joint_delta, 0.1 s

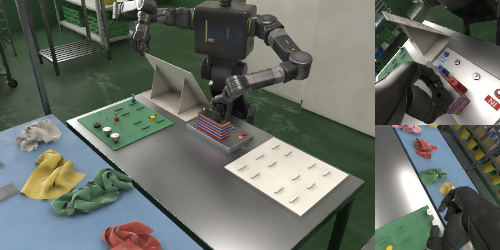R joints 103 68 -79 128 80 -82 51, 398 -236 388, 0 0 -100, 98 18 0, 16, tips 17 25 106, 17 69 108, 7 43 74, -10 40 66, -21 39 60. L joints 72 43 -84 90 114 -80 -88, 391 156 151, 0 -1 -100, 64 77 0, 28, tips 17 -25 124, 24 -68 125, 5 -69 124, -10 -43 56, -22 -42 51. Torso joints 381. Base. Camera 1728 618 968, -77 -37 -52, -43 90 -2

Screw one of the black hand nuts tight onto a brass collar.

R499500500499500501499501t500500500i500500500m500500500r500500500l501500500 L502489500488501481475485t497462483i497521493m501516493r500500500l500500500 B500500500
